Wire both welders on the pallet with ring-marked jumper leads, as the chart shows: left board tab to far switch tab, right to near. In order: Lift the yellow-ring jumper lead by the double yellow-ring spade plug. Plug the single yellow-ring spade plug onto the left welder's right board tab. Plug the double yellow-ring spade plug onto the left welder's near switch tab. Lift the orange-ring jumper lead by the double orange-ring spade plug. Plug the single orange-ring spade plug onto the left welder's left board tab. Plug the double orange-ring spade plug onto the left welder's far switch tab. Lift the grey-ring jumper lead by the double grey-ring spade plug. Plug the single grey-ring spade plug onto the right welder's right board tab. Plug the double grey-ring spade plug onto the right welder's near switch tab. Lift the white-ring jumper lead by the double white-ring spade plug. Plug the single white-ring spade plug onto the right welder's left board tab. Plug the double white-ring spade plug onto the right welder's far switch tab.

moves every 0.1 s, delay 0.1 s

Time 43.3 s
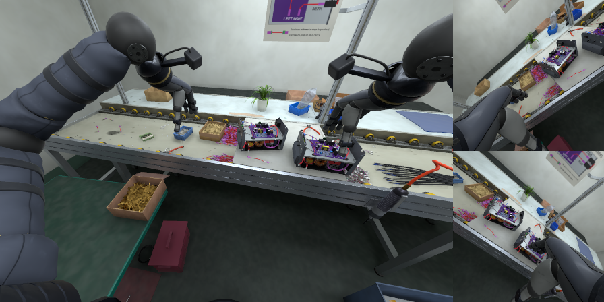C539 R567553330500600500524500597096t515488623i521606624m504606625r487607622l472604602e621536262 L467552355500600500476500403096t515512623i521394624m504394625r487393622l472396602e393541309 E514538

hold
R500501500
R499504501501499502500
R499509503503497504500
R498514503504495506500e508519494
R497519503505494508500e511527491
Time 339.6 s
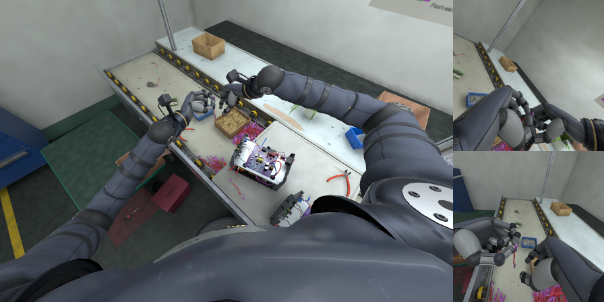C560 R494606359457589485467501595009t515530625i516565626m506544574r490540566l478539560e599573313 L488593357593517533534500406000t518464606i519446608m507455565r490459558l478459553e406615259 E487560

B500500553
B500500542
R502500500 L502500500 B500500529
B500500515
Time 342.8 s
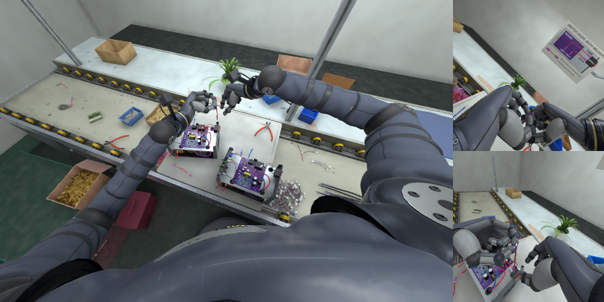C560 R495606359457589485468500595009t515530625i516565626m506544574r490540566l478539560e599573313 L489594358593517532533500406000t518463607i519446608m507455565r490459558l478459553e406615260 E487560

L497500500 B500500486
R498500500
hold
hold
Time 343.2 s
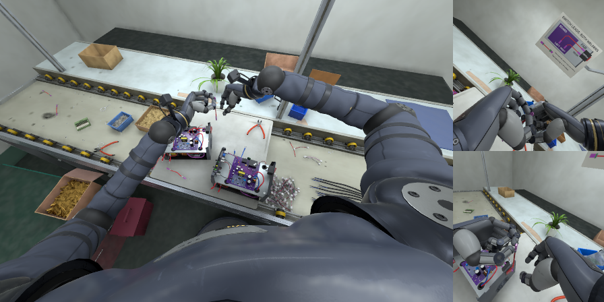C560 R495606359457589485468500595009t515530625i516565626m506544574r490540566l478539560e599573313 L488594358593517532533500406000t518463607i519446608m507455565r490459558l478459553e405615259 E487560

R500500500500499500500
L500500499
hold
hold
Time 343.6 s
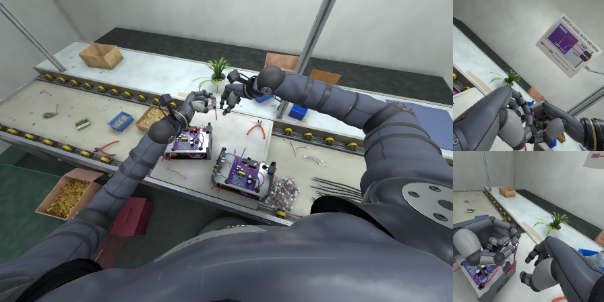C560 R495606359457589485467500595009t515530625i516565626m506544574r490540566l478539560e599573313 L488594357593517532533500406000t518463607i519446608m507455565r490459558l478459553e405615259 E487560

hold
R492506496500500498500
R485512493500500497500
R483513493499500497500
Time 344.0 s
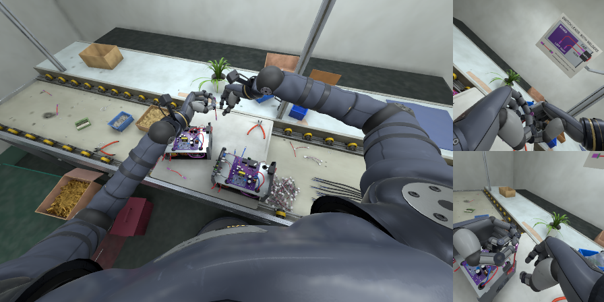C560 R494607358458589485467501595009t515530625i516565626m506544574r490540566l478539560e597574314 L488594357593517532533500406000t518463607i519446608m507455565r490459558l478459553e405615259 E487560

R486510495
R493506497
hold
hold
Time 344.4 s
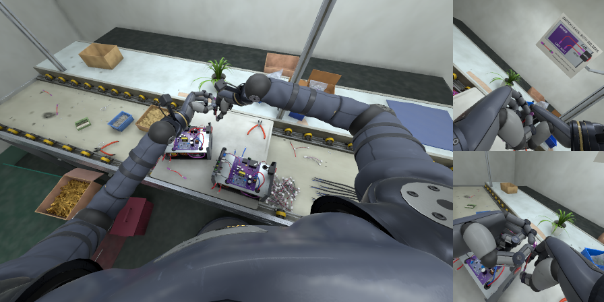C560 R488611356460590484467503594009t515530625i516565626m506544574r490540566l478539560e593577316 L488594357593517532533500406000t518463607i519446608m507455565r490459558l478459553e406615259 E487560

hold
Rt500504500i500496500
Rt500505500i500495500
Rt500505500i500495500
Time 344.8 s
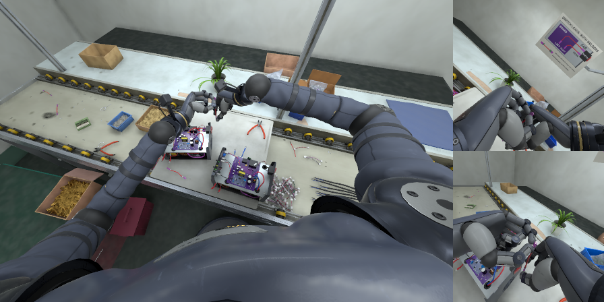C560 R488612356460590484467502595008t515531625i516564626m506544574r490540566l478539560e593577316 L488594357593517532533500406000t518463607i519446608m507455565r490459558l478459553e405615259 E487560

Rt500505500i501495500
Rt500505500i501495500
Rt500505500i501494500
Rt499505500i500494500
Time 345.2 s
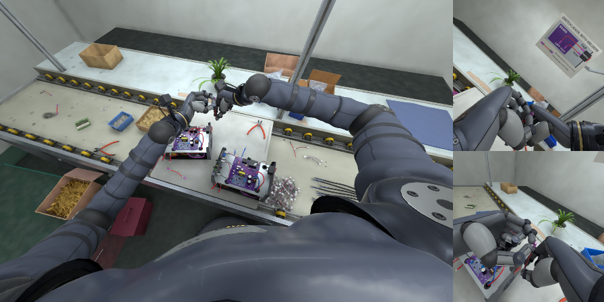C560 R488612356460590484467502595000t515537625i516558626m506544574r490540566l478539560e593577316 L488594357593517532533500406000t518463607i519446608m507455565r490459558l478459553e405615259 E487560

Rt500504498i500495498
Rt501508497i501491496m500500497r500500498l501500498
Rt502516495i503485495r500500497
Ri502486495m500500497l501501497
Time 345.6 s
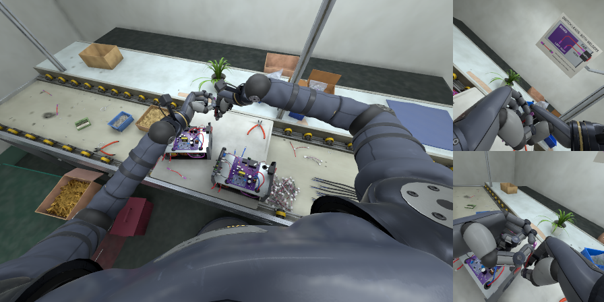C560 R488611356460590484467502595000t515537625i516553626m506544574r490540565l478539559e593577316 L488594357593517532533500406000t518463607i519446608m507455565r490459558l478459553e405615259 E487560

Ri502487495m500500497r500500497 Lt500496497
Rt502518494i502486495m500500497r500500497l501500498
Rt502520494m500500497r500500497l500500498
hold
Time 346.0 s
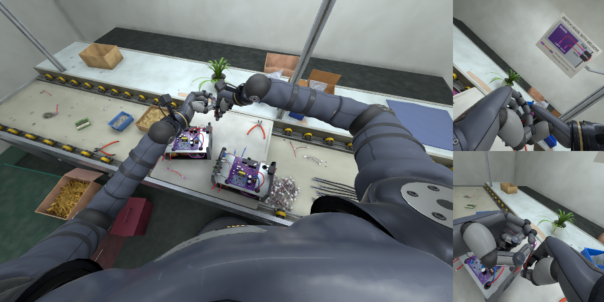C560 R488612356460590484467502595000t514536626i517551625m507544569r490540562l479540556e593577316 L488594357593517532533500406000t518463606i519446608m507455565r490459558l478459553e405615259 E487560

Ri502486495m500500497r500500497l500500498 Lt500497499i501503499
Lt500499500i500501500
Rm500500497r500501497l500501498 Lt500501500i500499500
Lt500502500i499498500
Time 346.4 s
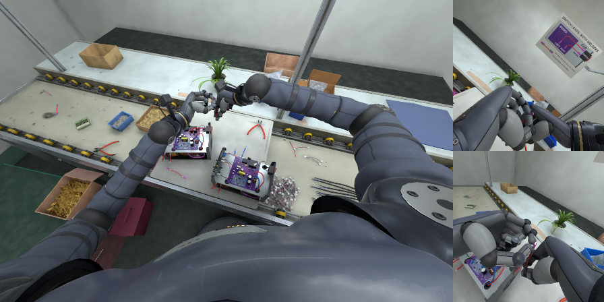C560 R488612356460590484467502595000t514537626i518552626m507544566r491540559l479540553e593577316 L488594357593517532533500406000t518463607i519446609m507455565r490459558l478459553e405615259 E487560

Rm500501498r499501499l500501498 Lt500504500i499496500
Lt500506500i499491500m500500502r500500502l500501502
Rm500501499r499501499l500501499 Lt500504500i499493499m500499504l501502503
Lm500501506l501502503
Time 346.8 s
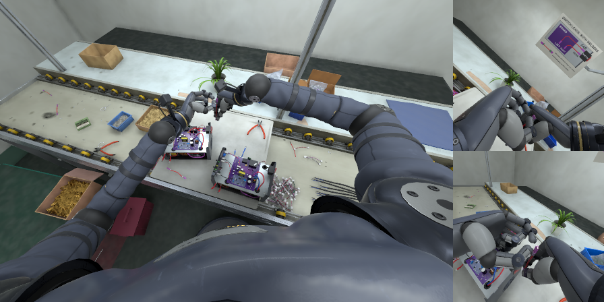C560 R488612356460590484467502595000t512538626i518552626m507545563r490541557l478541551e593577316 L488594357593517532533500406004t518467606i518441609m507455566r490459559l478459553e405615259 E487560

Lm500501506r500500502l501501503
Ll500500502
L498499499r500500502l500500502
L487497495m500500501r500500502l500500502
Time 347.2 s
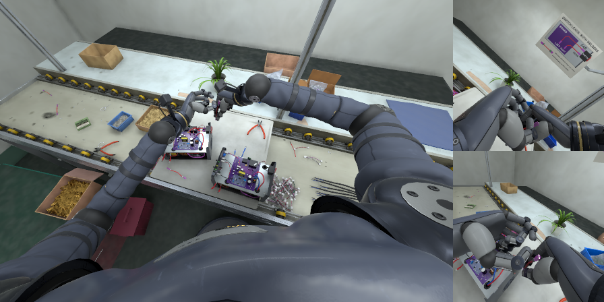C560 R488612356460590484467502595000t512538626i518552626m507545563r490542556l478542551e593577316 L488594357593517532533500406008t518469606i518437608m507456573r490459562l479461557e405615259 E487560

L476496490500500501500r500500502
R499500499 L476496485502501507500r500500502
L482497482505502514500l500500501
L490499483506502517500r500501501
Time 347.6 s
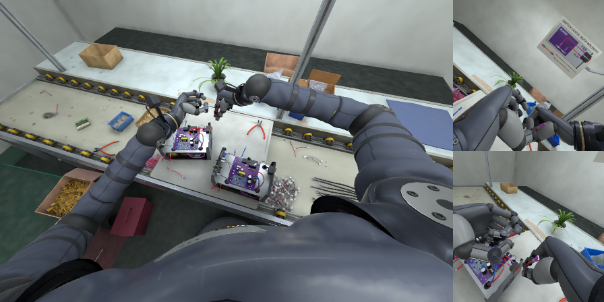C560 R488612356460590484467502594000t512538626i518552626m507545563r490542556l478542551e593577316 L481593354593519532533501406008t518469606i518437608m507457574r490459564l479461559e397611255 E487560

R503501500501500500500 L496501484505501517500r500501501
R512508500503498500500 L498501484505501517500
R524517499506495500500 L497500484505502518500
R534524498509492500500 L498500484505502518500
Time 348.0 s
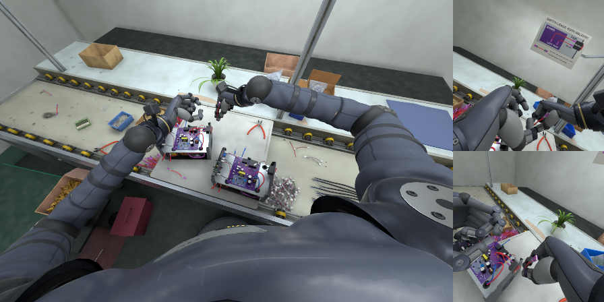C560 R490613356461591485466501594000t512538626i518552626m507545563r490542556l478542551e595577314 L477593346585542533528518406008t518469606i518437608m507457574r490460566l478461560e390607253 E487560

R540528497510490501500 L498501484506502517500e487488499
R542529492509489501500 L498501484506502517500
R540526484507487500500 L498502485505502517500
R532518473503484499500 L497503486506503517500
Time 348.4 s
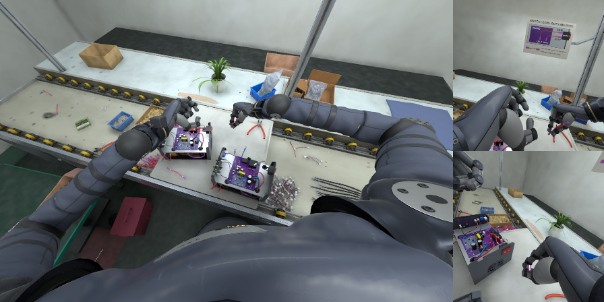C560 R504623355462592492455489589000t512538626i518552626m507545563r490542556l478542551e609576302 L475594340574558535520531407008t518469606i518437608m507457574r490460566l478461560e385602253 E487560

R523509463499482499500 L497505488506504517500
R515503458496482498500 L496507490506505516500
R511500456494483498500 L495508492507505516500
R509498455493482498500 L494510495507506515500
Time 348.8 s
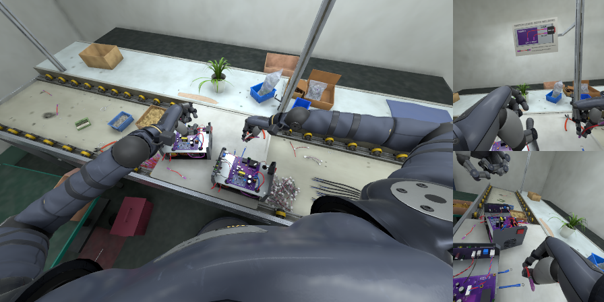C560 R517630342465593486435487575000t512538626i518552626m507545563r490542556l478542551e619568293 L474596335558572538506543410008t518469606i518437608m507457574r490460566l478461560e381598252 E487560

R509498455493482498500 L495512498507508514500
R508498457494483498500 L494514501507509514500
R507499461494484498500 L493515502507509514500
R505504473495489498500e502495499 L492515503507510513500
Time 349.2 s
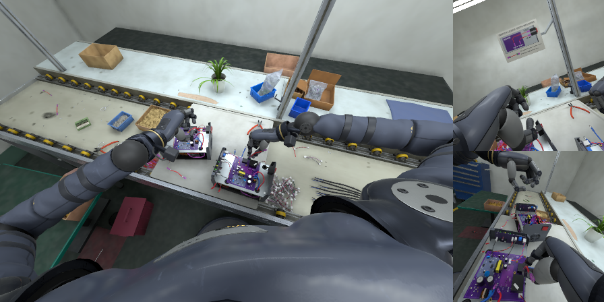C560 R522630322474592470418495557000t512538626i518552626m507545563r490542556l478542551e623563288 L471602333545579541486552416008t518469606i518437608m507457574r490460566l478461560e377594251 E487560

R503509486497494499500e499499502 L493516503507510513500
R501507495 L492517504507510513500
R500503498 L493516503507510513500
L493515503507510513500
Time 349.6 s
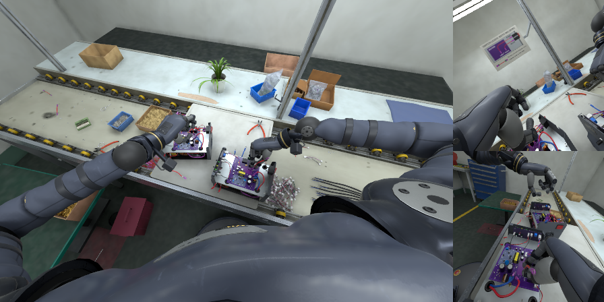C560 R524632311480590462411499545000t512538626i518552626m507545563r490542556l478542551e624563288 L467610335533583545460555427008t518469606i518437608m507457574r490460566l478461560e374588250 E487560

L494514502507509511500
L496509501504505507500
hold
L500500500
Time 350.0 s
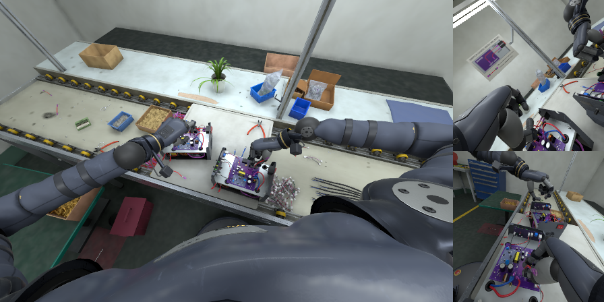C560 R524632311480590462411499545000t512538626i518552626m507545563r490542556l478542551e624563288 L464616336525583549443554438008t518469606i518437608m507457574r490460566l478461560e372584251 E487560

R500500500
R500500500500501499500
R500502500499504495500
R499503500498508492500
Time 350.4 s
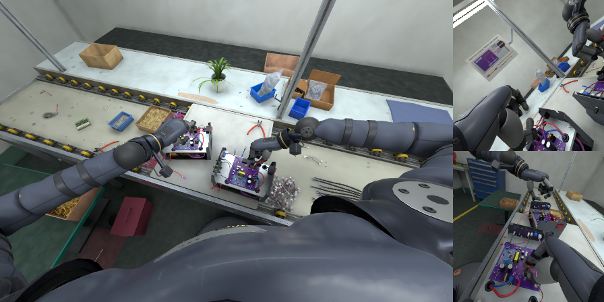C560 R524632311481591462411501546000t512538626i518552626m507545563r490542556l478542551e623563288 L464616336525584549443553438008t518469606i518437608m507457574r490460566l478461560e372584251 E487560

R499504500499511490500
R499504501499512490500
R499503501499511490500
R499503501499510490500
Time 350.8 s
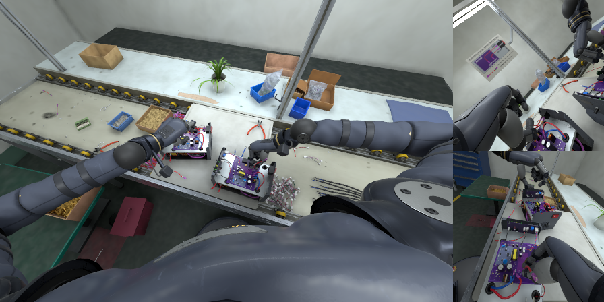C560 R524634312488592462421514559000t512538626i518552626m507545563r490542556l478542551e622564290 L464616336525584549443553438008t518469606i518437608m507457574r490460566l478461560e372584251 E487560

R499502501499507494500
hold
hold
hold
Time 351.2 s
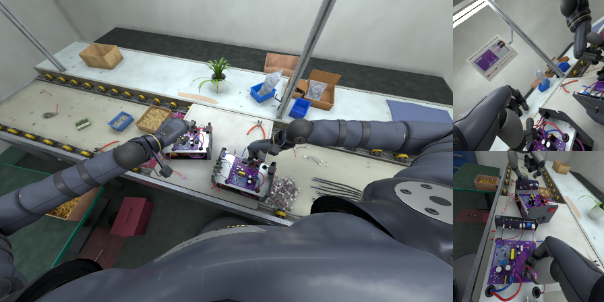C560 R524635312492592462427521565000t512538626i518552626m507545563r490542556l478542551e621565292 L464616336525584549443553438008t518469606i518437608m507457574r490460566l478461560e372584251 E487560

R500500499
hold
hold
hold
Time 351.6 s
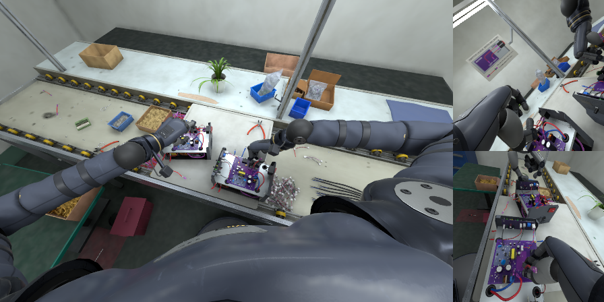C560 R524635312492592462427521565000t512538626i518552626m507545563r490542556l478542551e621565292 L464616336525584549443553438008t518469606i518437608m507457574r490460566l478461560e372584251 E487560

hold
hold
hold
hold
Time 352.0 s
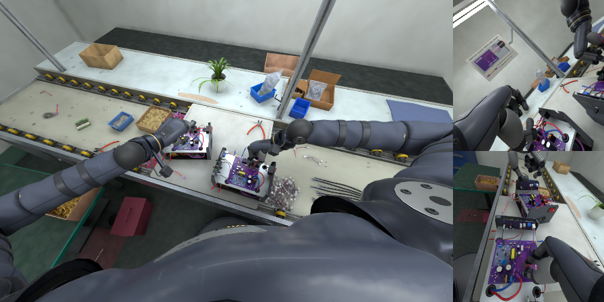C560 R524635312492592462427521565000t512538626i518552626m507545563r490542556l478542551e621565292 L464616336525584549443553438008t518469606i518437608m507457574r490460566l478461560e372584251 E487560

hold
hold
hold
hold
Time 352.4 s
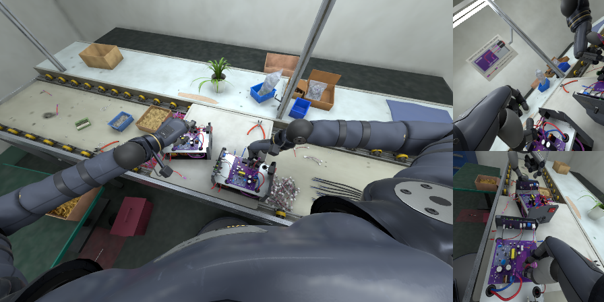C560 R524635312492592462427521565000t512538626i518552626m507545563r490542556l478542551e621565292 L464616336525584549443553438008t518469606i518437608m507457574r490460566l478461560e372584251 E487560

hold
hold
hold
R501501500500502502500
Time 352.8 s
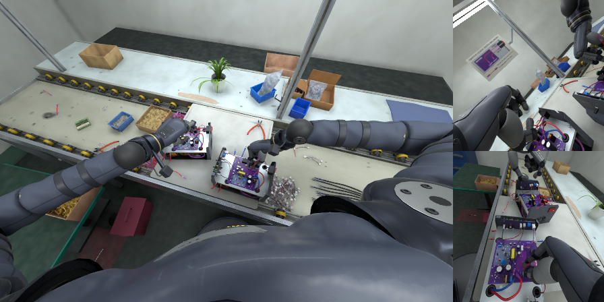C560 R524635312492592462427521565000t512538626i518552626m507545563r490542556l478542551e621565292 L464616336525584549443553438008t518469606i518437608m507457574r490460566l478461560e372584251 E487560

R502502500500503504500
R502502500
R501502500
R500503500
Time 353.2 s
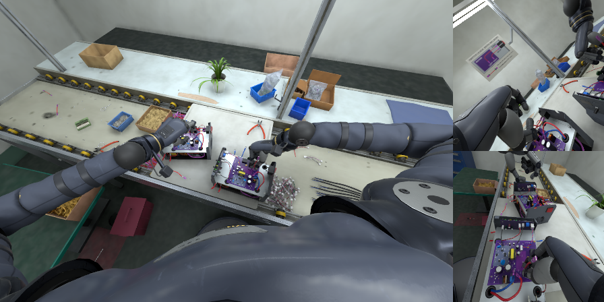C560 R525636312488592462428518567000t512538626i518552626m507545563r490542556l478542551e622565290 L464616336525584549443553438008t518469606i518437608m507457574r490460566l478461560e372584251 E487560

hold
R500502499
R500503499
hold
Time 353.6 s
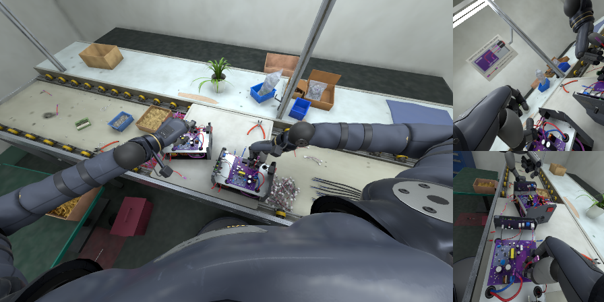C560 R525636312488592462428518567000t512538626i519552626m507545563r490542556l478542551e622565290 L464616336525584549443553438008t518469606i518437608m507457574r490460566l478461560e372584251 E487560

hold
hold
hold
hold
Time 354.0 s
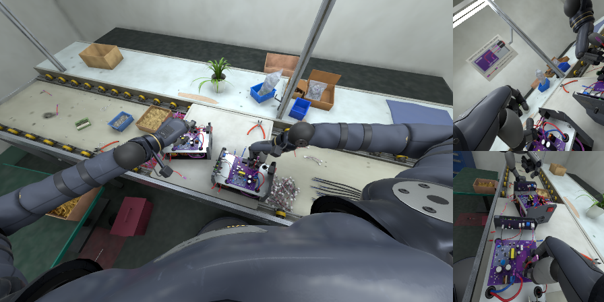C560 R525636312488592462428518567000t512538625i519552626m507545563r490542556l478542551e622565290 L464616336525584549443553438008t518469606i518437608m507457574r490460566l478461560e372584251 E487560

R501501500
R501500500
R500499500
hold
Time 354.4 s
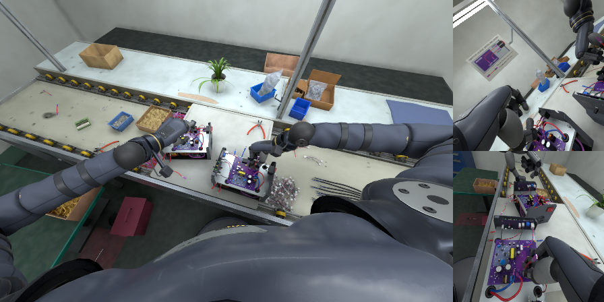C560 R525636312488592462428518567000t511538625i519552626m507545563r490542556l478542551e622565290 L464616336525584549443553438008t518469606i518437608m507457574r490460566l478461560e372584251 E487560

R500499500
hold
R500499500
hold
R500500500500501500500
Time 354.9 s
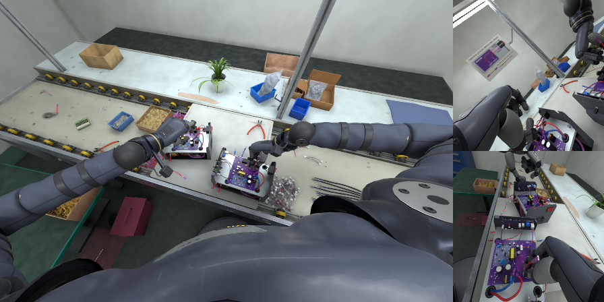C560 R525636312488592462428518567000t511538625i519552626m507545563r490542556l478542551e622565290 L464616336525584549443553438008t518469606i518437608m507457574r490460566l478461560e372584251 E487560

R500500499500505500500
R500500499500508500500
hold
R500500500500502500500
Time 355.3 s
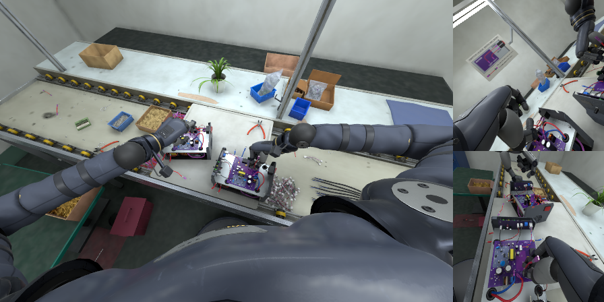C560 R525636312486592463432518571000t511538625i519552626m507545563r490542556l478542551e622565289 L464616336525584549443553438008t518469606i518437608m507457574r490460566l478461560e372584251 E487560

hold
hold
hold
hold
